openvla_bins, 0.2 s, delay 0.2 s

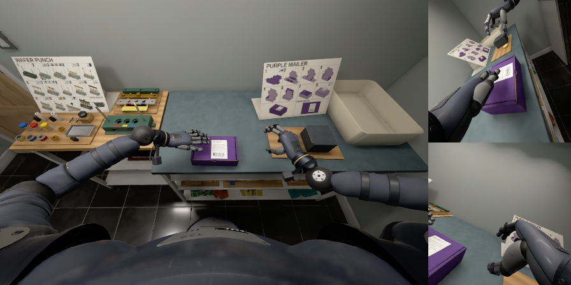R 223 -10 602, -38 -9 92, -6 -99 -12, 61, tips 15 9 125, 24 84 125, 6 85 125, -10 40 66, -21 39 60. L -113 41 672, 16 49 86, -92 40 -5, 30, tips 56 -104 75, 27 -143 97, 5 -153 102, -18 -145 98, -40 -122 85. Base. Head 0 57. Camera 1548, 0 -54 -84

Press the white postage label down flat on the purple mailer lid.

128 128 128 128 128 128 161 128 128 128 128 128 128 128 128 128 128 128 128 128 128 128 146 133 140 128 128 128 78 128 128 128 128 128 128 128 128 128 128 128 128 128 128 128 128 128 128 128 128
